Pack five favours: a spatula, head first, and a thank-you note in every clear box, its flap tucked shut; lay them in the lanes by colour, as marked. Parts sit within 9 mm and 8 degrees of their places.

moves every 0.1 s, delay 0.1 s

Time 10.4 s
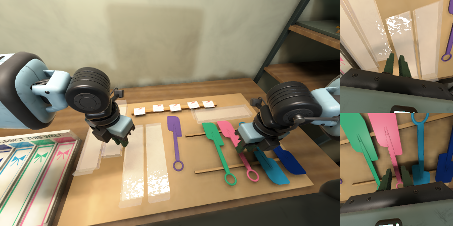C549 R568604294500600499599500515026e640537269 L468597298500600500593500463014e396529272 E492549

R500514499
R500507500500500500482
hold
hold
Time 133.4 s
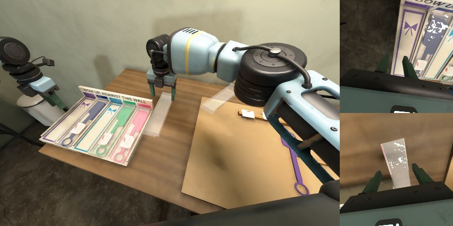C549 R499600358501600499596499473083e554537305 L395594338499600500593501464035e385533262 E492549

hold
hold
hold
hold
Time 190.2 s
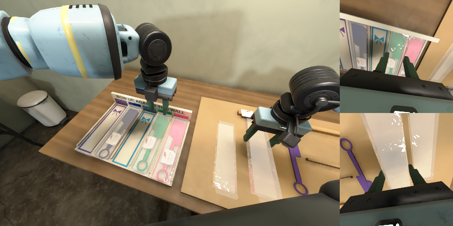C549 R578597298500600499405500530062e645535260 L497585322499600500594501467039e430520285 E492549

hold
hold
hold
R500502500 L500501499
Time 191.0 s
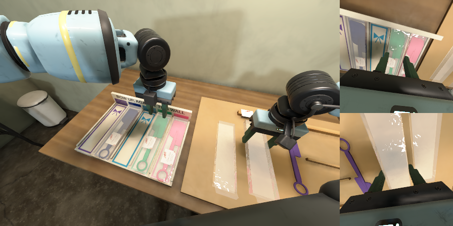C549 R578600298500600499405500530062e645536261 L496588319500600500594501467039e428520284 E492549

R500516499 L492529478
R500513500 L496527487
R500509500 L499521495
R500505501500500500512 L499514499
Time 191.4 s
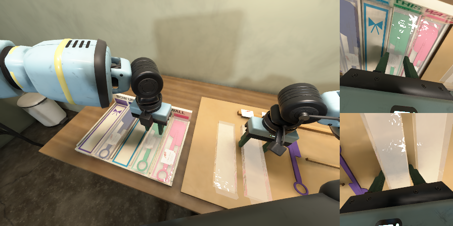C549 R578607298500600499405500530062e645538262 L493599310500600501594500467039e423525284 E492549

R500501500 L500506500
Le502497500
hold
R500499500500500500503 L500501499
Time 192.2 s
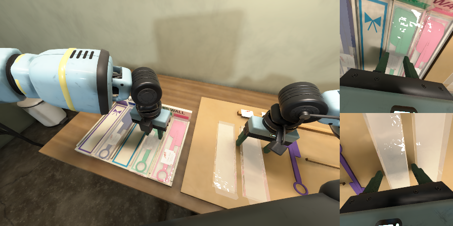C549 R578605298500600499405500530080e645537261 L493603308500600501594500466039e422526284 E492549

R500474500 L495502485
R500481500 L495502485500500500500
R500489500 L494502484
R500496500500500500503 L494502484
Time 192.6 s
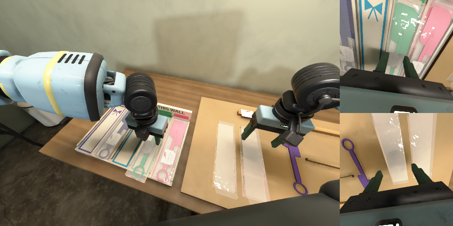C549 R578594298500600499405500530080e645535260 L490603303500600501594500467039e418525283 E492549

L495502487
L496502489
L498502493
L499500497
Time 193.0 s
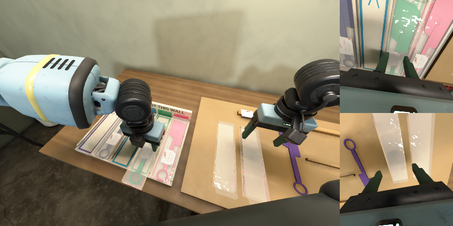C549 R578593298500600499405500530083e645535260 L488603297500600501594500467039e415524282 E492549

L500494499
L500487498500500500511e500490497
L496485489e494488494
L492488477500500500525e489490492
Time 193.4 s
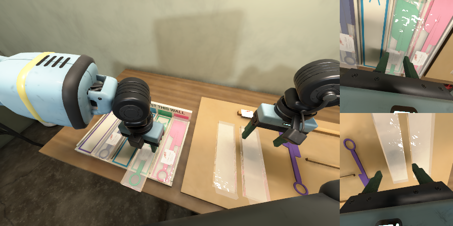C549 R578593298500600499405500530083e645535260 L488600296500600501594500467042e415522281 E492549

L489493467e485489490
L487497462500500500513
L488499465
L489499470499500500506
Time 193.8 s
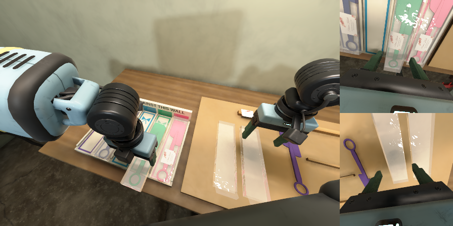C549 R578593298500600499405500530083e645535260 L483596281500600501594500467078e408517276 E492549

L492499477
L495500484
L498500491
L499500497
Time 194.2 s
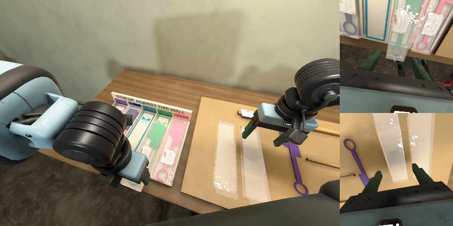C549 R578593298500600499405500530083e645535260 L480596273500600501594500466084e406517275 E492549

hold
hold
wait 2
L502510503500500500494
L503520506500500500488
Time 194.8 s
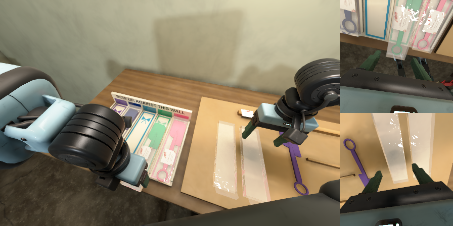C549 R578593298500600499405500530083e645535260 L480596272500600501594500466084e406518275 E492549

L502523505
L501520502e506510506
L500514500e504504503
Re499498501 L500507500e502501501
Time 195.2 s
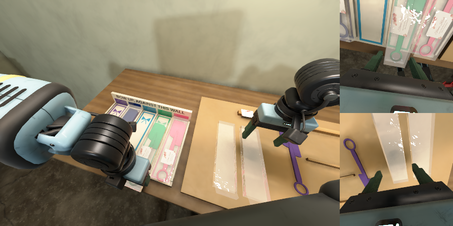C549 R578593298500600499405500530083e645535260 L481605274500600500594500467072e408522277 E492549

R500500500 Le500501500
hold
L500500500500500500487
L500500500
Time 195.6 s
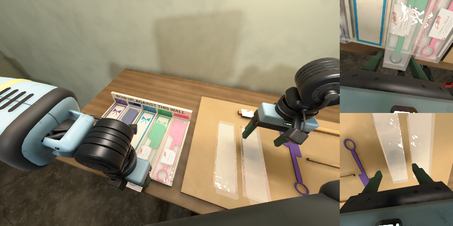C549 R578592298500600499405500530083e645534260 L481606273500600500594500466072e408522278 E492549

hold
hold
L500499500
L500495500
L500489500
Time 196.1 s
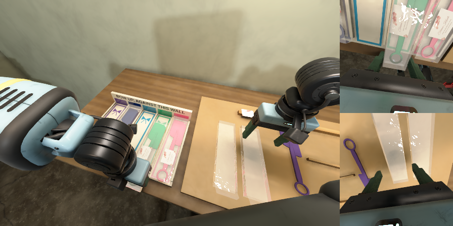C549 R578592298500600499405500530083e645534260 L481606273500600500594500466061e408522277 E492549

L500484500501500501500
L500480500503500502500
L501477500504500504500
L501475499505499506500
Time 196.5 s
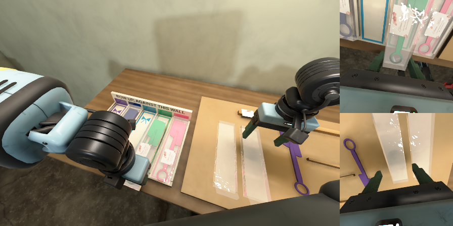C549 R578592298500600499405500530083e645534260 L481600273499600502594502467061e408518276 E492549

L501474499506499506500
L501474499506500506500
L501478500505500505500e513478495
L501483500504500504500
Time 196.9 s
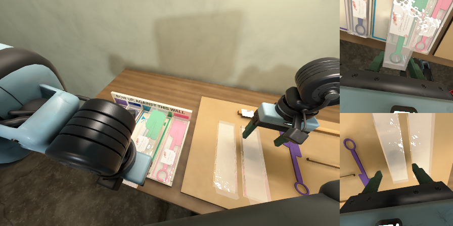C549 R578592298500600499405500530083e645534260 L481588273490599512594514468061e414506274 E492549

L500491500
L500498500501500501500
hold
hold
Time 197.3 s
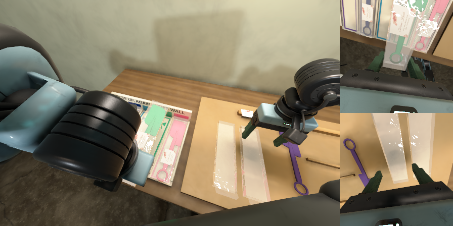C549 R578593298500600499405500530083e645534260 L481585273487598514593517469061e416504273 E492549

L478490541
L457483575e454513482
L463488558e467510486
L485496521e490503495
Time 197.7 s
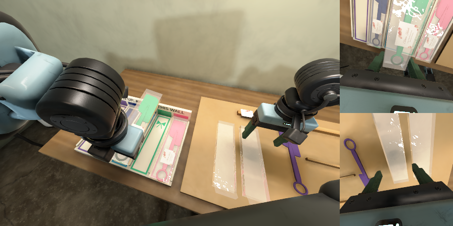C549 R578593298500600499405500530083e645534260 L473581289486598514593517469061e406507270 E492549

Le499499499
hold
hold
hold
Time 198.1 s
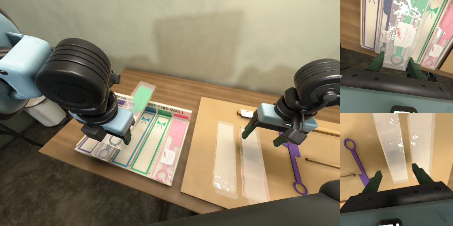C549 R578593298500600499405500530083e645534260 L469580295486598515593518469061e403508269 E492549

L502502495500501497500
R500500500 L504505490499501494500
L503507487498501492500
L503508487498501491500
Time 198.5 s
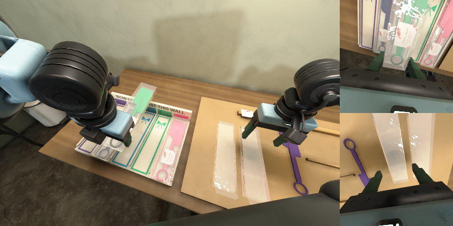C549 R578593298500600499405500530083e645534260 L470581292490599514594514468061e401509268 E492549

L503506488498501491500
L503505490499500493500
L502503494
L504500501500500499500
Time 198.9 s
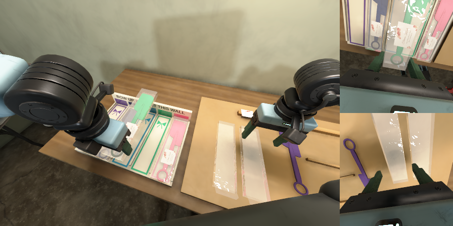C549 R578593298500600499405500530083e645534260 L471584287503599511594501467061e395514265 E492549

L520497519
L535496533e537496525
L528497525
L511498510
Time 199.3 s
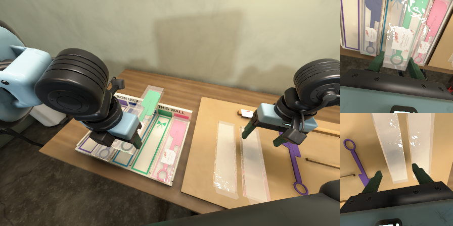C549 R578593298500600499405500530083e645534260 L479583294503599511594500467061e403513271 E492549

hold
hold
L500500500
hold
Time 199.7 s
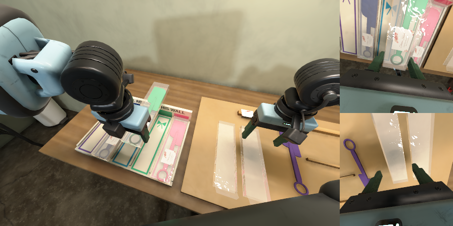C549 R578593298500600499405500530083e645534260 L482583296503599511594500467061e406513273 E492549

L500500498
L499501491499500500500
L499502482497500501500
L499503473496500501500
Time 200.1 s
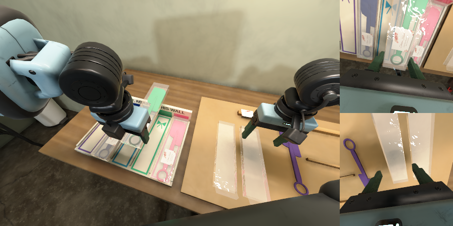C549 R578593298500600499405500530083e645534260 L481583294503599510594500467061e405513272 E492549

L499503467496500502500
L498505465495500502500e500495498
L498508466495500501500
L499515474496500501500
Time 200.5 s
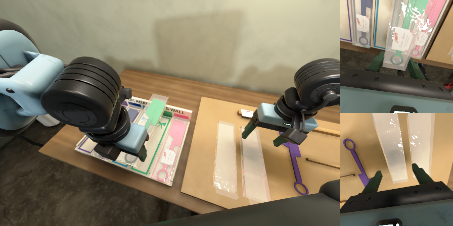C549 R578593298500600499405500530083e645534260 L481585282501600505594501467061e405512272 E492549

L500522483
L500526492
L500526498499500500500
L500523500
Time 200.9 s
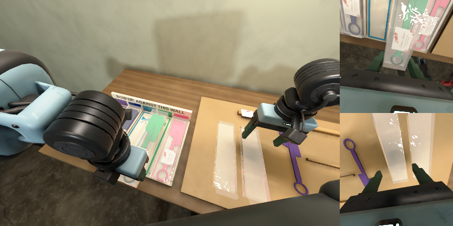C549 R578593298500600499405500530083e645534260 L480594274500600501594500467061e406517275 E492549

L500518500e505508505
L500510500
hold
hold
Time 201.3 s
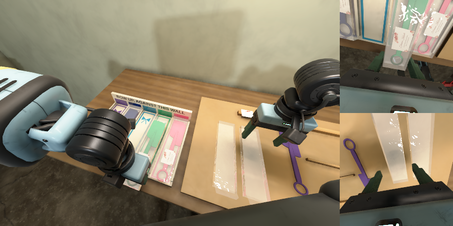C549 R578593298500600499405500530083e645534260 L481601274500600500594500467061e407519276 E492549

hold
L499505500
L499509500
L499511500
L500509501
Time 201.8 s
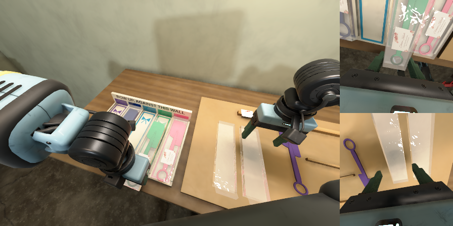C549 R578593298500600499405500530083e645534260 L480603274500600500594500467061e407521277 E492549

L500506501
L500504500
L500503500
L500503500
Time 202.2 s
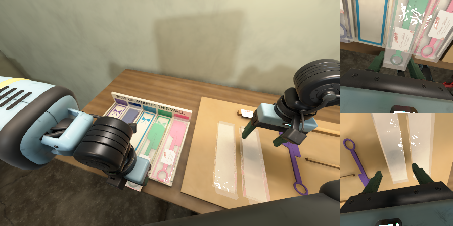C549 R578593298500600499405500530083e645534260 L480606274500600500594500467061e408523277 E492549

L500502500
hold
hold
hold
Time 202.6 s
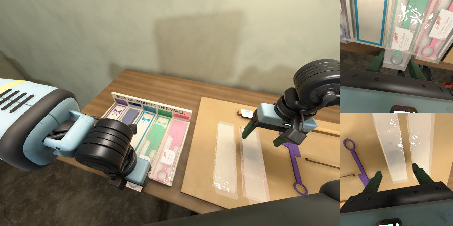C549 R578593298500600499405500530083e645534260 L480607274500600500594500467061e408523278 E492549

hold
L500500500500500500509
hold
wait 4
L497499489494500502500
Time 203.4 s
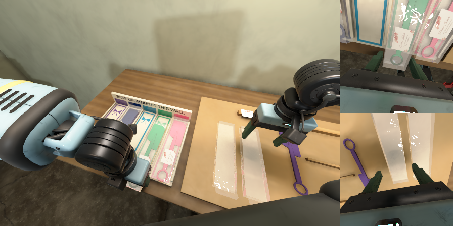C549 R578593298500600499405500530083e645534260 L480607274500600500594500467070e408523278 E492549

L493499479488500504500
L492499476487500505500
L493499478488500504500
L496499487492501502500e501498500
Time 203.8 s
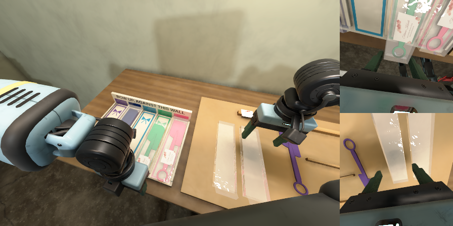C549 R578593298500600499405500530083e645534260 L478606267496599488594500467070e408524278 E492549

L498499496497500501500e502498500
hold
L500500500500500500465
hold
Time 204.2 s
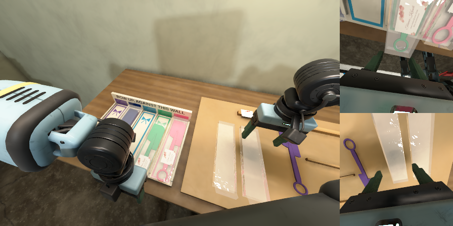C549 R578593298500600499405500530083e645534260 L477606264493598481594500467070e408524278 E492549

hold
hold
hold
hold
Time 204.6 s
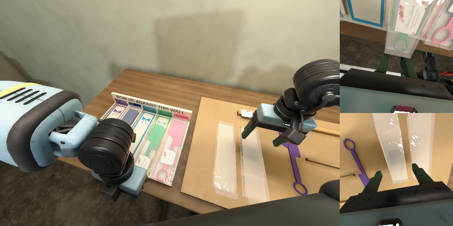C549 R578593298500600499405500530083e645534260 L477606264493598481594500466035e408525278 E492549

R501500500500500500495 L500500501
R508501498500501500500 L501500504
R517502497500501500489 L503500508502500500500
R525502495500501500500 L506501515507500498500
